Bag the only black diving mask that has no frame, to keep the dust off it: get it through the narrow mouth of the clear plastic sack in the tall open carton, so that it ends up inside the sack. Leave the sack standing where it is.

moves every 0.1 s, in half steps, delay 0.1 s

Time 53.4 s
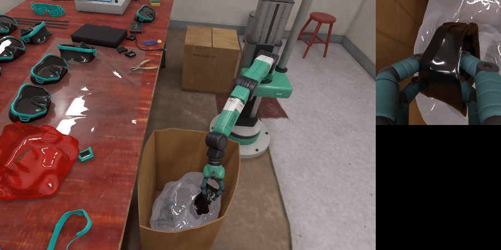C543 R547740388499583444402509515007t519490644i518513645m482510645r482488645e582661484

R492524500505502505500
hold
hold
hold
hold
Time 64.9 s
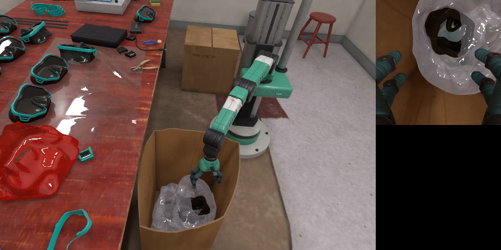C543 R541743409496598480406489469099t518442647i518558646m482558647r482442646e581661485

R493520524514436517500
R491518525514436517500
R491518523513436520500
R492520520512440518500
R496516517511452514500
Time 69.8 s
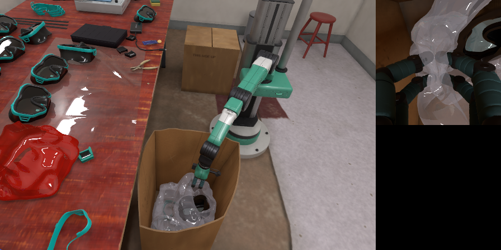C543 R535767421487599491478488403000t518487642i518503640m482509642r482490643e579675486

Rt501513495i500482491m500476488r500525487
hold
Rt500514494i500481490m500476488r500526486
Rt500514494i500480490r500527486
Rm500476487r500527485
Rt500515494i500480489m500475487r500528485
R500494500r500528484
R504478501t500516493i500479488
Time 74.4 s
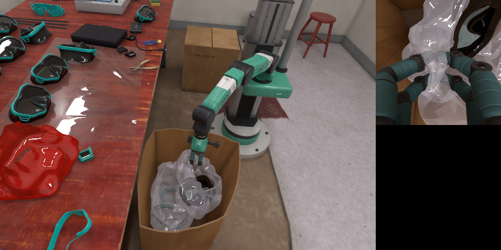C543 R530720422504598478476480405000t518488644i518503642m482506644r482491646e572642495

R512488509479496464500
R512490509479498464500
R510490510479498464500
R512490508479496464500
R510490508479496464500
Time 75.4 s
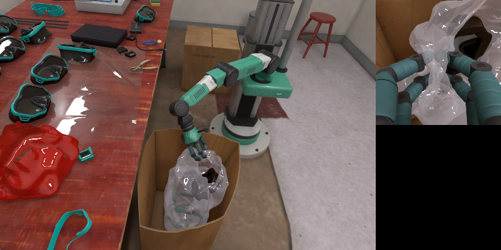C543 R537715424551573454467466412000t518487644i518502642m482506644r482491646e559653503

hold
hold
Rm500474485
hold
hold
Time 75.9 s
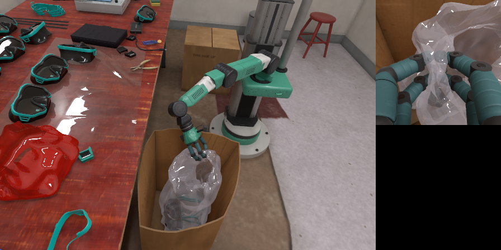C543 R537715424552572453467467412000t518487645i518502642m482506644r482491646e559654504

hold
hold
hold
hold
hold
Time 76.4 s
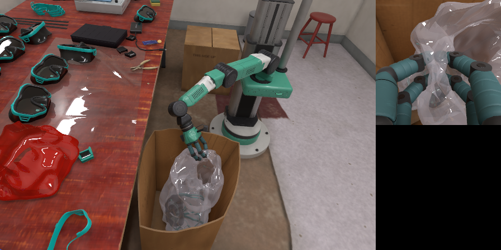C543 R537715424552572453467467412000t518487645i518502642m482506644r482491646e559654504

hold
hold
hold
hold
hold
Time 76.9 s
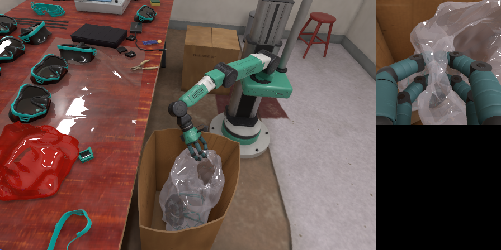C543 R537715424552572453467467412000t518487645i518502642m482506644r482491646e559654504

hold
hold
hold
hold
hold
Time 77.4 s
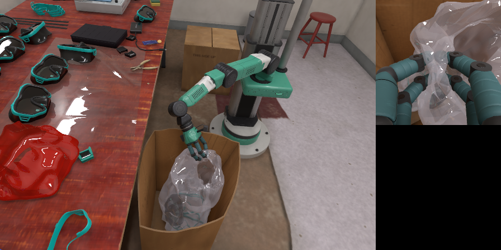C543 R537715424552572453467467412000t518487645i518502642m482506644r482491646e559654504

hold
hold
hold
hold
hold
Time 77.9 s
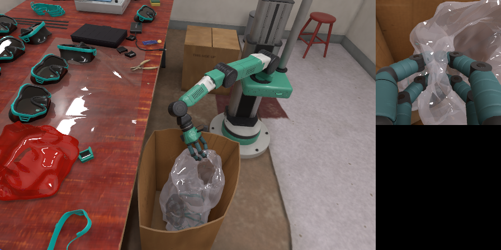C543 R537715424552572453467467412000t518487645i518502642m482506644r482491646e559654504

hold
hold
hold
hold
hold
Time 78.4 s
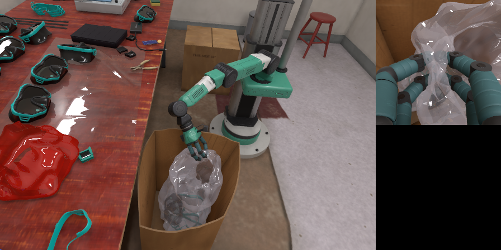C543 R537715424552572453467467412000t518487645i518502642m482506644r482491646e559654504

hold
hold
hold
hold
R500500500500498500500
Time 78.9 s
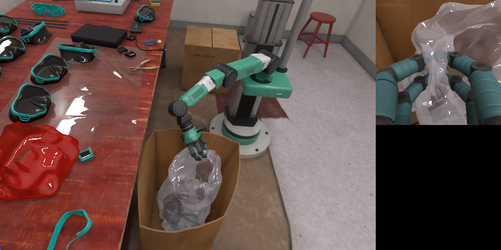C543 R537715424552572453467467412000t518487645i518502642m482506644r482491646e559654504

hold
hold
hold
hold
hold
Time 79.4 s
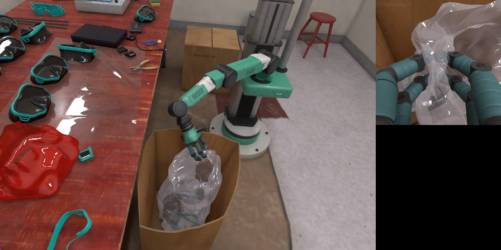C543 R537715424552572454467467412000t518487645i518502642m482506644r482491646e559655503

hold
hold
hold
hold
hold
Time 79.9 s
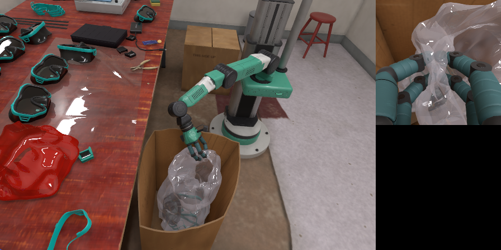C543 R537715424552572454467467412000t518487645i518502642m482506644r482491646e559655503

R502498498501502506500
R501500496504504516500
R501500494506504525500
R500500492508506533500
R500500490510506537500
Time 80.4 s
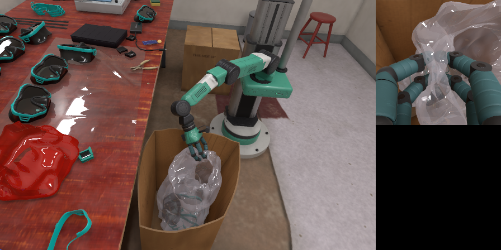C543 R536716423543578455469466411000t518488644i518502642m482506644r482491646e563644502

R500498490511506539500i500478487
R498502490511506539500
R500500492508508537500
R499500494507506531500r500530482
R501498494505504523500
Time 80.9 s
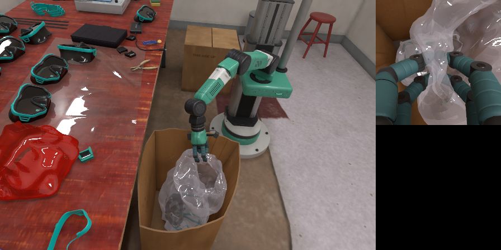C543 R535716421515590460474464410000t518488644i518502642m482506644r482491646e572630500

hold
hold
R498498500
hold
R500500500500500502500
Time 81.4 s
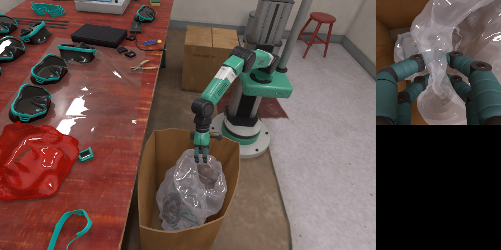C543 R535716421508592461476464410000t518488644i518502642m482506644r482491646e574629499

hold
hold
hold
R500498502500502502500
hold
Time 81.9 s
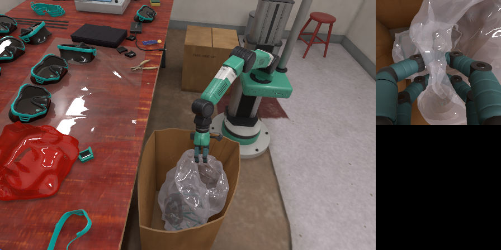C543 R535717420508592461476464410000t518488644i518502642m482506644r482491646e574629499

hold
hold
hold
hold
hold
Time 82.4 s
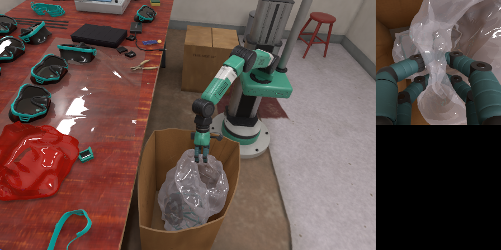C543 R535717421507592461476464410000t518488644i518502642m482506644r482491646e574628499

hold
R490498490500500502500
R481498480499500504500
R476498475
R475498473497502505500
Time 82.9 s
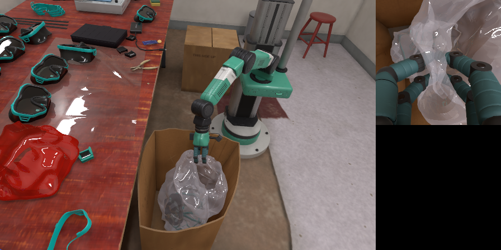C543 R533717418506592461476463410000t518488644i518502642m482506644r482491646e573633498

R475498473497502505500
R475500473497502505500
R476502475497502505500t501517492
R479508478497502505500
R484518485m500473484
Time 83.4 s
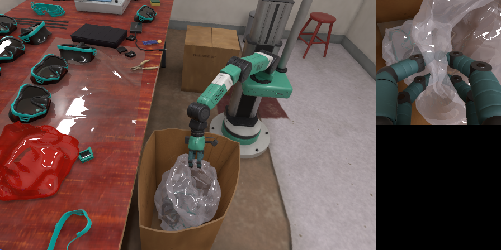C543 R527717412503591459476461411000t518488644i518503642m482506644r482491646e571643495

R492526492498500502500
R497530497i500477487
R498530498
R500530500
R500532502t501518491
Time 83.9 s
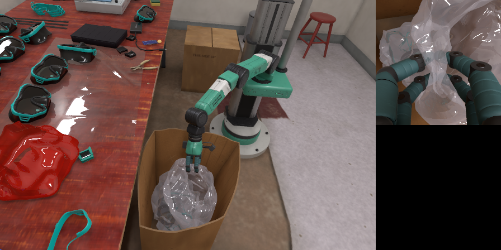C543 R525723410502591458476460412000t518488645i518502643m482506644r482491646e570649494

R500532502
R500536500
R500536500
R500532502
R500520500
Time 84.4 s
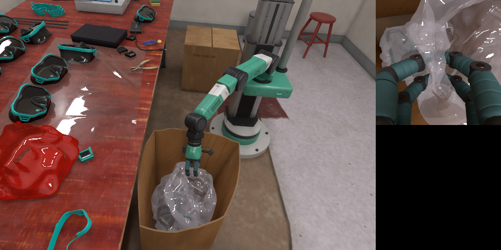C543 R526731411502591458476460412000t518488645i518502643m482506644r482491646e570653493

R500508500
hold
hold
hold
hold
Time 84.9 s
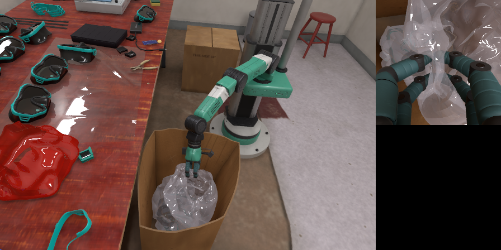C543 R526733411502591458476460412000t518488645i518502643m482506644r482491646e569654493

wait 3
R500500500500500498500
R505494505503500497500
R512488509507498494500
R517482512510498491500
R517482512510498491500
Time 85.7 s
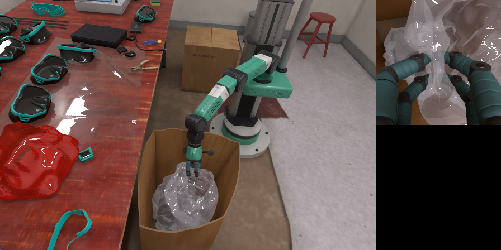C543 R528731412506592462475464410000t518488645i518502643m482506644r482491646e570653493

R516482515510498491500
R515482513511498493500
R510488508
hold
R500500502
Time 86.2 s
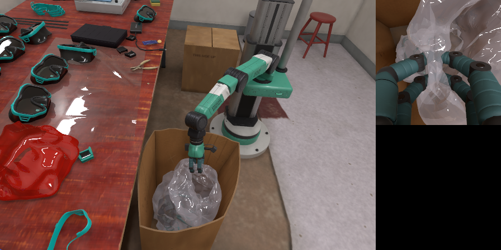C543 R531728415510594468475471408000t518488645i518502643m482506644r482491646e570653493

hold
hold
hold
Rt500509496i500489494m500485492r500518490
Rt500488501i500516503m500512501r500491500
Rt501472502i500538504m500534503r500469501
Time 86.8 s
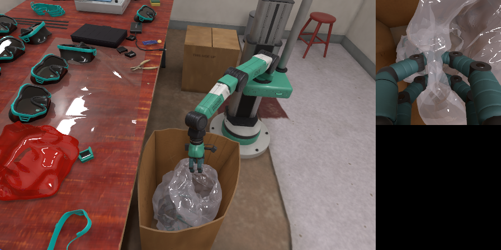C543 R531728415510594468475471408001t518486645i518504643m482507644r482490645e570653493

Rt501469502i500542504m500539503r500464501
Rt500480500i500529501m500529501
Rm500512499r500488499
Rt500499500r500497500
Ri500501500
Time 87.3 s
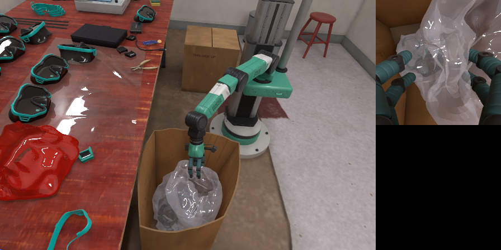C543 R531728415510594468475471408071t518457646i518543646m482543647r482456646e570653493

hold
hold
hold
hold
hold
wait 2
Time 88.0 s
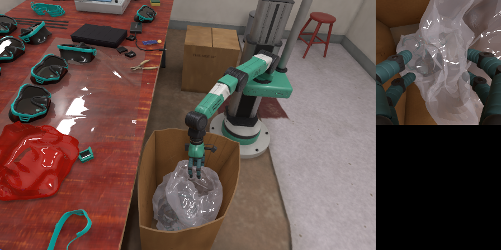C543 R531728415510594468475471408071t518457647i518544647m482543646r482456647e570653493

hold
hold
hold
hold
hold
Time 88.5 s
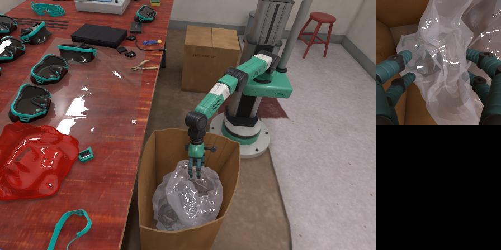C543 R531728415510594468475471408071t518457647i518544647m482543646r482456647e570653493

hold
hold
hold
hold
hold
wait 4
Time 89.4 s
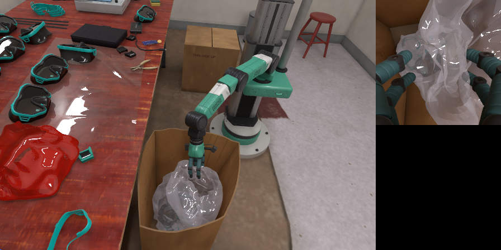C543 R531728415510594468475471408071t518457647i518544647m482543646r482456647e570653493

hold
hold
hold
hold
hold
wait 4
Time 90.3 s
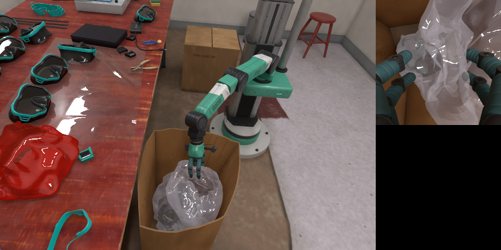C543 R531728415510594468475471408071t518457647i518544647m482543646r482456647e570653493

hold
hold
hold
hold
hold
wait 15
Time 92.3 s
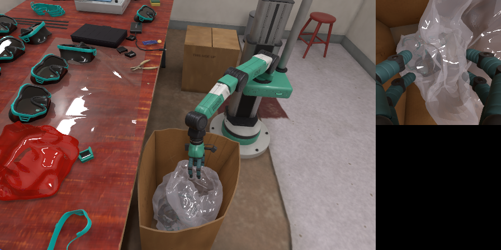C543 R531728415510594468475471408071t518457647i518544647m482543646r482456647e570653493

hold
hold
hold
hold
hold
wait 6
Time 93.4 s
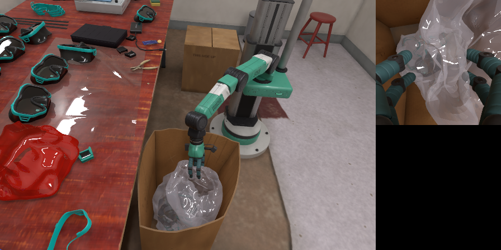C543 R531728415510594468475471408071t518457647i518544647m482543646r482456647e570653493

hold
hold
hold
hold
hold
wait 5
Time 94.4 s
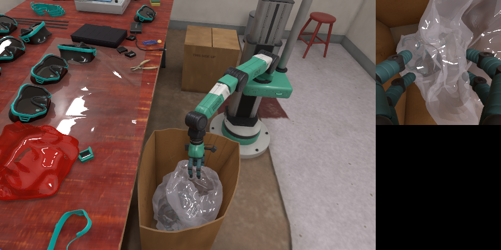C543 R531728415510594468475471408071t518457647i518544647m482543646r482456647e570653493

hold
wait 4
Rt500502500i500498500m500498500r500502500
Rt500505500i500495500m500495500r500505500
Rt500505500m500495500
Rt500505500i500495500m500495500r500505500
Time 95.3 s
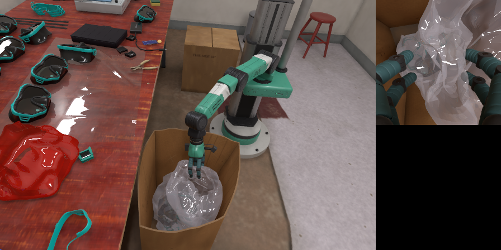C543 R531728415510594468475471408064t518461647i518540647m482540646r482460647e570653493

Rt500505500i500495500m500495500r500505500
Rt500505500i500495500m500495500r500505500
Rt500505500i500495500m500495500r500505500
Rt500505500i500495500m500495500r500505500
Rt500505500i500495500m500495500r500505500
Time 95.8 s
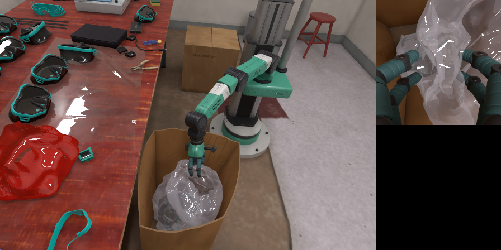C543 R531728415510594468475471408050t518468647i518534647m482533647r482467647e570653493

Rt500505500i500495500m500495500r500505500
Rt500505500i500495500m500495500r500505500
Rt500505500i500495500m500495500r500506500
Rt500505500i500495500m500495500r500506500
Rt500505500i500495500m500495500r500506500
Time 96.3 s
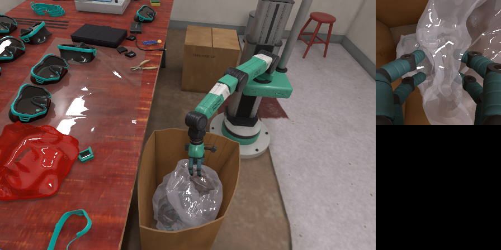C543 R531728415510594468475471408034t518476647i518527647m482526647r482475647e570653493

Rt500505500i500495500m500495500r500506500
Rt500505500i500495500m500495500r500506500
Rt500505500i500495500m500495500r500506500
Rt500505500i500495500m500495500r500506500
Rt500505500i500495500m500495500r500506500
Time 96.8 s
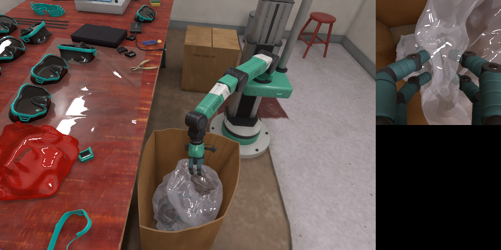C543 R531728415510594468475471408019t518484647i518519647m482519647r482483647e570653493

Rt500505500i500495500m500495500r500506500
Rt500505500i500495500m500495500r500506500
Rt500505500i500495500m500495500r500506500
Rt500505500i500495500m500495500r500506500
Rt500505500i500495500m500494500r500506500
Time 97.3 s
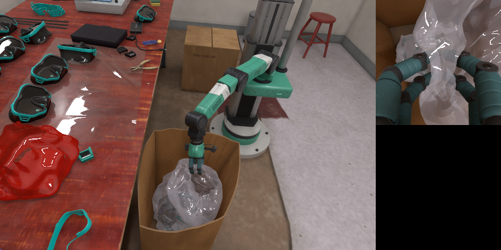C543 R531728415510594468475471408005t518491647i518513647m482512647r482492647e570653493

Rt500505500i500494500m500494500r500506500
Rt500506499i500494499m500493499r500507499
Rt500507499i500493499m500492499
Rt500503499i500492499m500494499
Rt500508496i500488495m500487494r500512494
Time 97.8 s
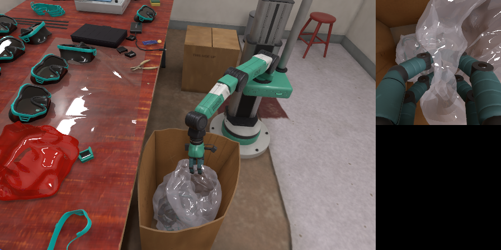C543 R531728415510594468475471408000t518494648i518509648m482511649r482495648e570653493

Rt500518490i500476487m500474486r500525486
Rt500526485i500467479m500464478r500535477
Rt500527484i500465478m500463477r500536476
Ri500466479
hold
hold
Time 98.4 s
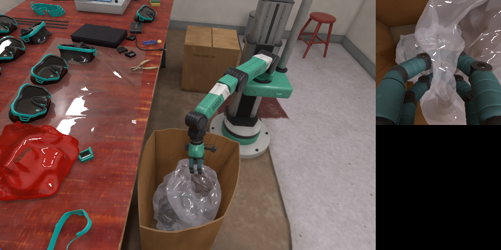C543 R531728415510594468475471408000t518494648i518508647m482510648r482496648e570653493

hold
R499486496496500501500
R497472495493500504500
R494460491491500506500
R493462489491502506500
R494466485489502505500
R494472481487502505500
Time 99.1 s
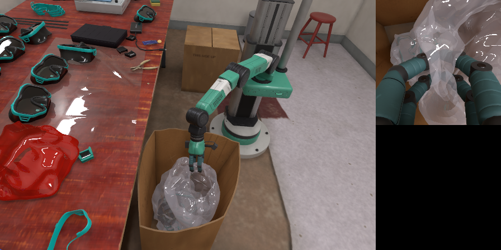C543 R530721413507592462476465410000t518494648i518508647m482510648r482496648e571645494

R495482477487502505500
R494486473487502505500
R495492470486500503500
R493496471486500503500
R495498470486500503500
